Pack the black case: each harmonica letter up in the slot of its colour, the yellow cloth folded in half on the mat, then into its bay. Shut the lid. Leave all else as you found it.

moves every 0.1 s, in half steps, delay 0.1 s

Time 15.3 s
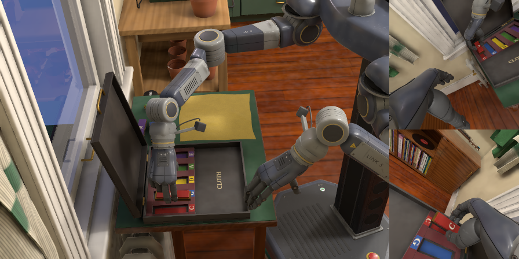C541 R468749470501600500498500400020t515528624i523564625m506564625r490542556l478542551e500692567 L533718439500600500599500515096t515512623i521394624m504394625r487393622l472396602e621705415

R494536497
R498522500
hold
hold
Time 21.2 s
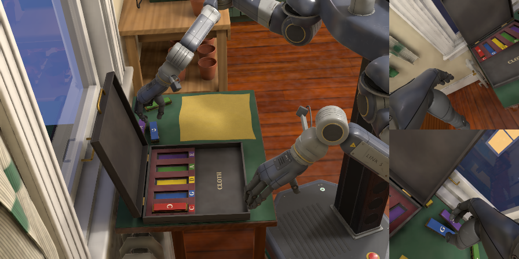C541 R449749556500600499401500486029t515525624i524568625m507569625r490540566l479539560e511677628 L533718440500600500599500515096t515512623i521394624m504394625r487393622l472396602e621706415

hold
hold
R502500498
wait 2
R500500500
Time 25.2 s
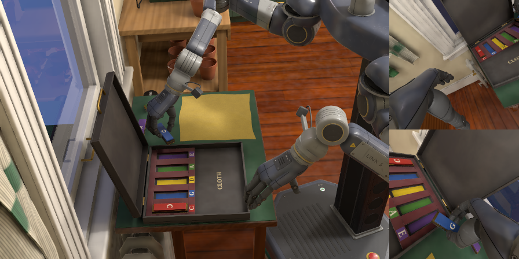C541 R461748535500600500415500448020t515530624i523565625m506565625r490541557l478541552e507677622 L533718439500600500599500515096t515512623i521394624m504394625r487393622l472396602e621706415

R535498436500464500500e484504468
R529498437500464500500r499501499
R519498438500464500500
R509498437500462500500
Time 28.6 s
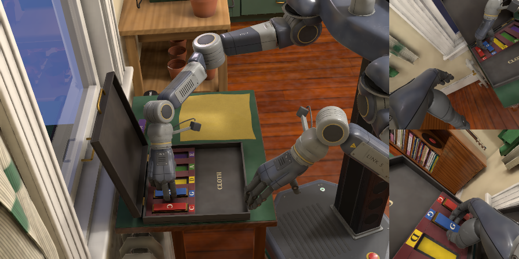C541 R466760483500600500503500400020t515530624i523565625m506565625r490543556l478542551e499702577 L533718439500600500599500515096t515512623i521394624m504394625r487393622l472396602e621706415

hold
Rt500506499i500496499m500497499
Rt501500500i500499500m500499500
Rt500499500i500502500m500502500
Rt500498500i500503500m500503500
Rt499497500i500504500m500504500
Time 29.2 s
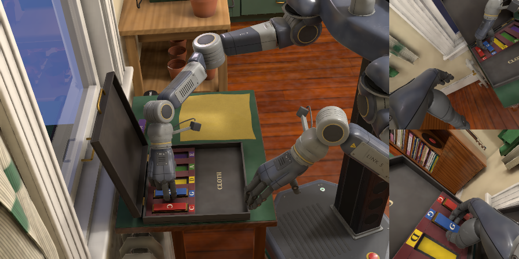C541 R466760483500600500503500400023t515528624i524566625m506566626r490543556l478542551e499702577 L533718439500600500599500515096t515512623i521394624m504394625r487393622l472396602e621706415

hold
Rt500498500i500501500r500498502l500499501
Rt500498500r500498506l501498505
R502480504r500500505l500498504
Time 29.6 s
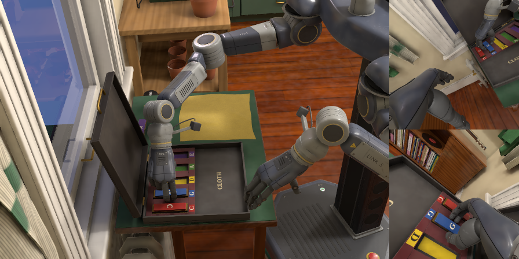C541 R466760484500600500503500400029t515525624i524570625m506569626r490542556l478542551e499702577 L533718439500600500599500515096t515512623i521394624m504394625r487393622l472396602e621706415

R501450506r500499504l501498504
R500442518500508500500r500500502l501499504
R500456536500520500500r500500502l501499504e493468547
R498476550500530500500r500500502l500500503e495468564
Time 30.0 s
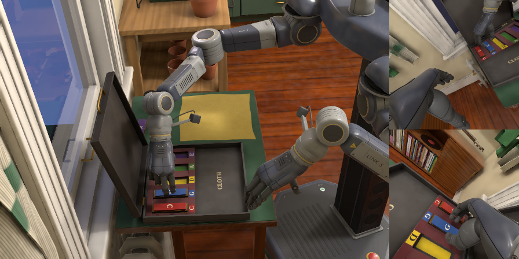C541 R466752485500600500500500400030t514524624i524569625m506570626r490540562l479539556e498698580 L533718439500600500599500515096t515512623i521394624m504394625r487393622l472396602e621706415

R498490556500534500500r500500502
R499496558498536500500r500500502
R501498561498538500500r500500502
R501498563500540500500
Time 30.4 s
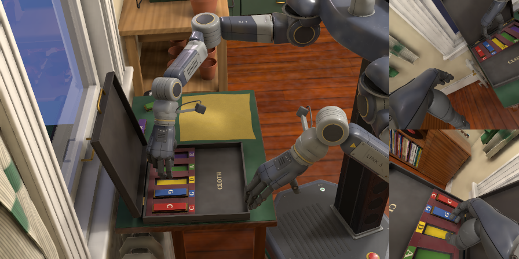C541 R465749496500600500476500403030t514524624i524569625m506570626r490541564l478539559e498691595 L533718439500600500599500515096t515512623i521394624m504394625r487393622l472396602e621706415

R499498562500540498500e510460549
R499500562500538498500e513458546
R499500564500538500500
R499500562500538500500
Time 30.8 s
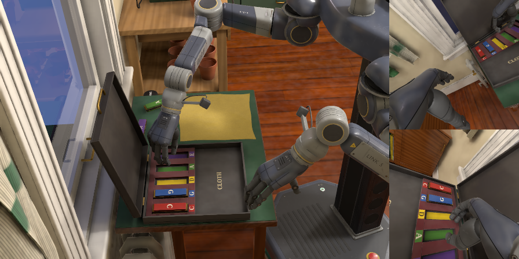C541 R465749510500600500449500414030t514524624i524569625m506570626r490541566l478539559e500683607 L533718439500600500599500515096t515512623i521394624m504394625r487393622l472396602e621706415

R499498562500538500500
R499498562500540498500
R499498562500540498500e515476526
R497500560500538500500
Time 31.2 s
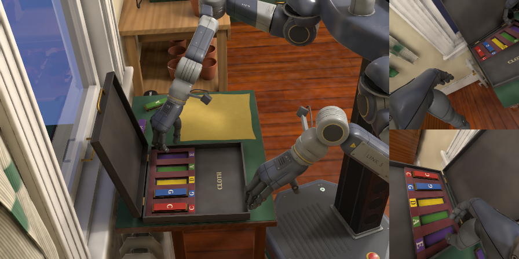C541 R465749524500600499426500433030t514524624i524569625m506570626r490541566l478539559e504678616 L533718439500600500599500515096t515512623i521394624m504394625r487393622l472396602e621706415

R495500560502538500500
R489500561500538500500
R477498560500538500500e512496521
R459498562500538500500e507494509
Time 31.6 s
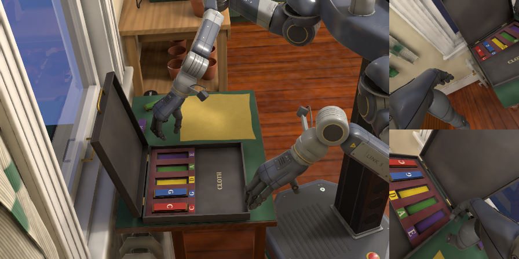C541 R463749537500600500410500457030t514524624i524569625m506570626r490541566l478539559e508675622 L533718439500600500599500515096t515512623i521394624m504394625r487393622l472396602e621706415

R436500563500538500500e504498504
R422500564500538500500i500501500e498504498
R417498561500538500500e493510491
R425498554500534500500e491510489
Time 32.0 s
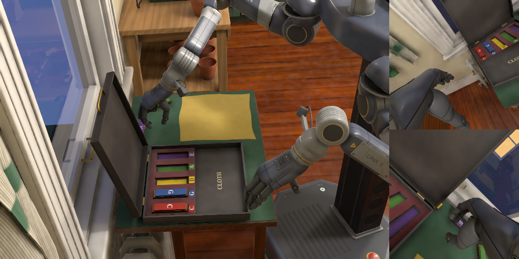C541 R450749550500600499401500485031t514524624i524569625m506570626r490541566l478539559e509674624 L533718439500600500599500515096t515512623i521394624m504394625r487393622l472396602e621706415

R443498540500526500500
R467498524502516500500
R487500511
hold
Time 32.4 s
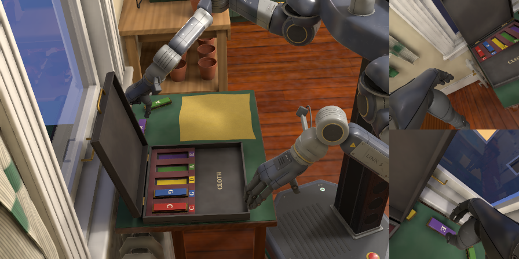C541 R437749560500600500400500505031t514524624i524570625m506570626r490541566l478539559e507676622 L533718439500600500599500515096t515512623i521394624m504394625r487393622l472396602e621706415

R502498500
hold
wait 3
R502500498
hold
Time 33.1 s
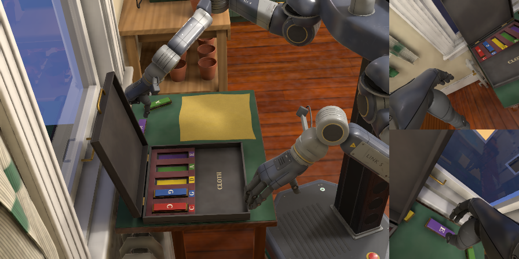C541 R437749560500600500400500505031t514524624i524570625m506570626r490541566l478539559e507676622 L533718439500600500599500515096t515512623i521394624m504394625r487393622l472396602e621706415

hold
hold
R502522502t501497500i500503500m500503500
R502544502
R500550502i500502500e493526493
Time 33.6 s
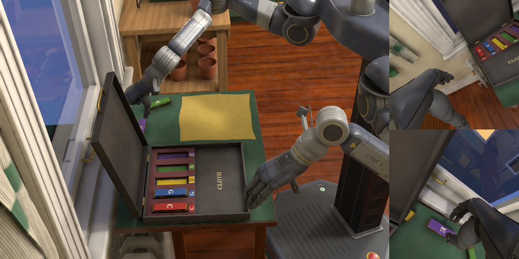C541 R437751560500600500400500505032t515523624i524571625m506570626r490541566l478539559e507678621 L533718439500600500599500515096t515512623i521394624m504394625r487393622l472396602e621706415

R500542502t500499500e493520491
R502534500e495520493
R504526500e496516496
R502514500
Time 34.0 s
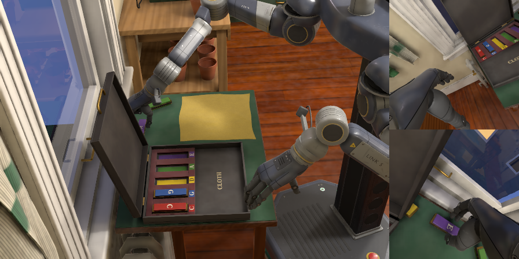C541 R437761560500600500400500505037t515521624i524573625m506573626r490541566l478539559e506683620 L533718439500600500599500515096t515512623i521394624m504394625r487393622l472396602e621706415

hold
R502498502
hold
Rt500504500i500496500m500495500
Rt500505500i500495500m500494500
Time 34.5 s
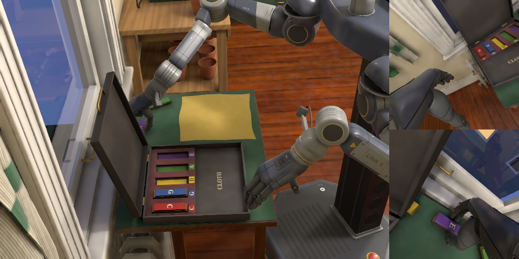C541 R437763560500600500400500505037t515521624i524573625m506573626r490541566l478539559e505684620 L533718439500600500599500515096t515512623i521394624m504394625r487393622l472396602e621706415

Rt500505500i500495500
Rt500504500i500495500m500494500
Rt500504500i500495500m500494500
Rt500504500i500495500m500497500
